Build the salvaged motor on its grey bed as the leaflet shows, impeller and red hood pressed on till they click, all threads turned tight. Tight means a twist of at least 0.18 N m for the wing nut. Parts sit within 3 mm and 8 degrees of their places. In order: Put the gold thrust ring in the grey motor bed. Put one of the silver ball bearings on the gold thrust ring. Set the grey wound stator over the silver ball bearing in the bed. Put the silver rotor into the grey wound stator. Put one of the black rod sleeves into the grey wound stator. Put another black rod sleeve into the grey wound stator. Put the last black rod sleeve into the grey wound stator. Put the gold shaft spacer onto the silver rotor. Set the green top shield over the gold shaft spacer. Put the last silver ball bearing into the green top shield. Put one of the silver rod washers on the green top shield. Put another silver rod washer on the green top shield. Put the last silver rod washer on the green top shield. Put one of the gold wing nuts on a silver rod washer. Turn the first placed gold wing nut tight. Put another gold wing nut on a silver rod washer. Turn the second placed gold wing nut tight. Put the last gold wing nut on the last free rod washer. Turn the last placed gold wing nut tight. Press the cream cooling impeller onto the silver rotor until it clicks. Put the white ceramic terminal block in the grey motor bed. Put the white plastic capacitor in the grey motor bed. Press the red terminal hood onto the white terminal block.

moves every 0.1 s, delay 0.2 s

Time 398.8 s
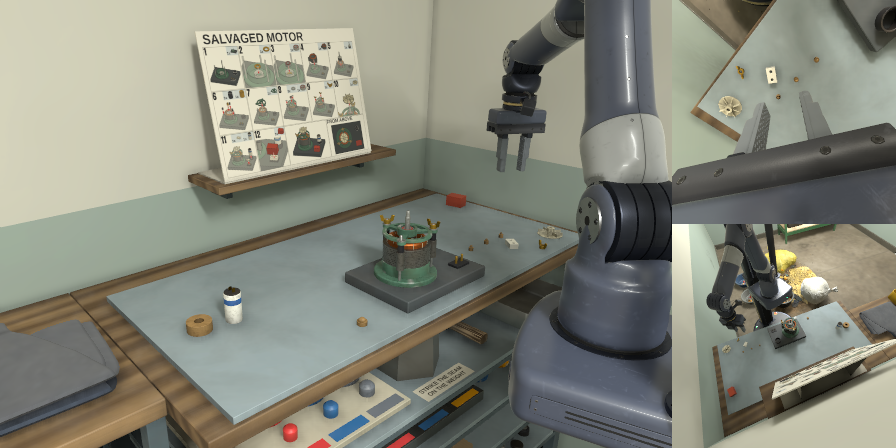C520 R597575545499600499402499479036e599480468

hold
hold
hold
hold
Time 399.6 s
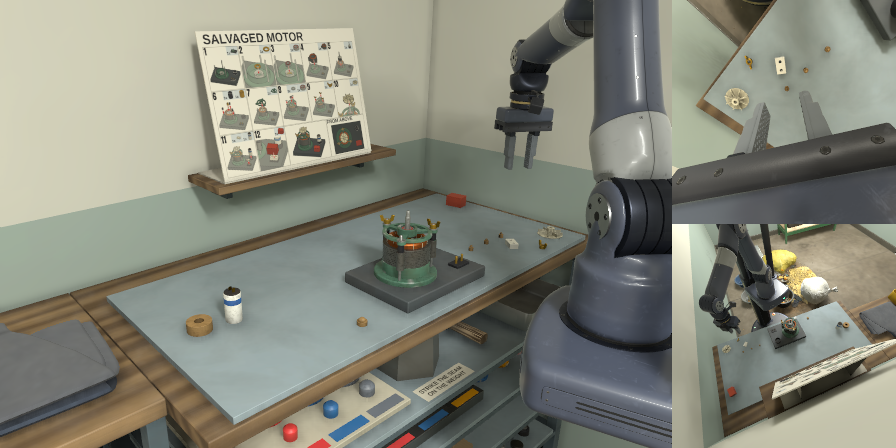C520 R601575548500600499402499479036e604480473

R506510498501469499500
R506512498501467500500
R507513498500467500500
R507513498500467500500
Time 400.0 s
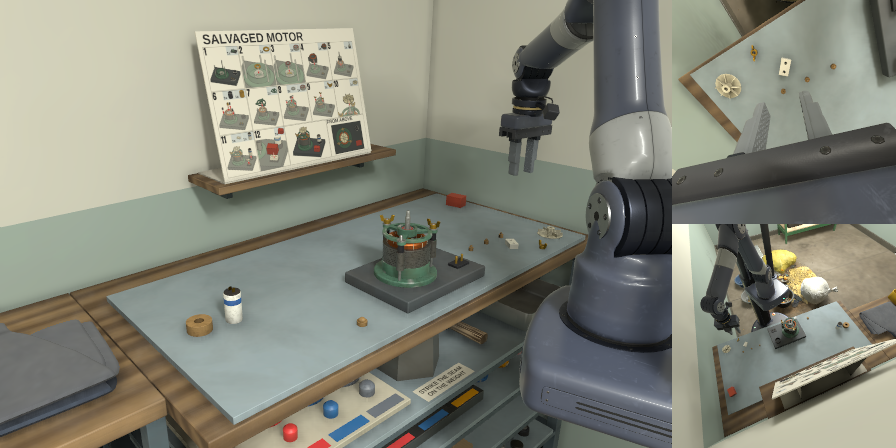C520 R603579548501600500417501445036e605481473

R506513499501467501500
R506513498501467501500
R506513498500467500500
R506513498500467500497
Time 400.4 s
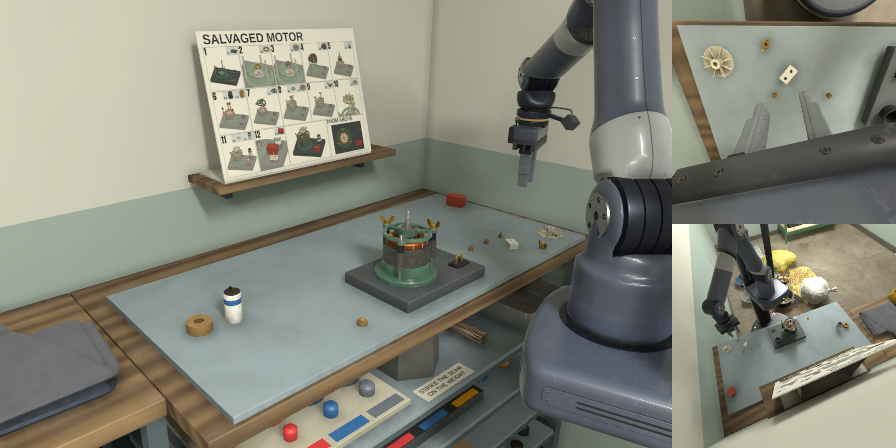C520 R606585547500600501454500411036e606482475

R507513498500467500500
R507513498501467500500
R506513499501467500500
R506513498500468500500
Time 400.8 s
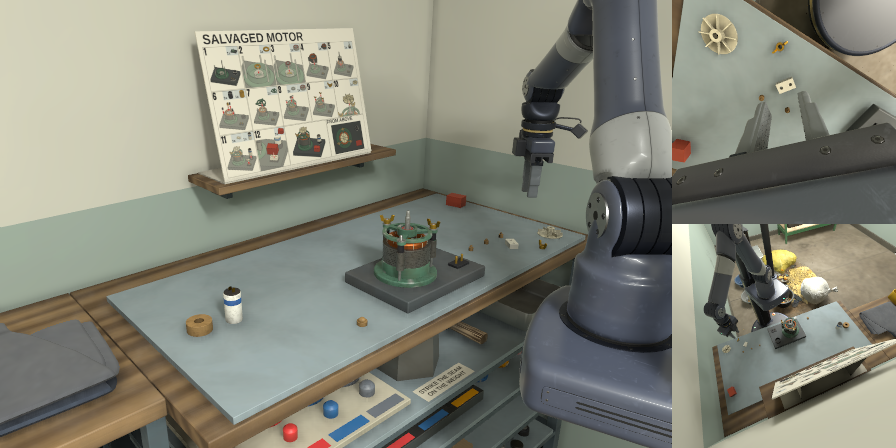C520 R609591547500600500502500400033e607483478

R506513498500467500500
R506513498500467500500
R507513498500467500500
R507513498500467500500
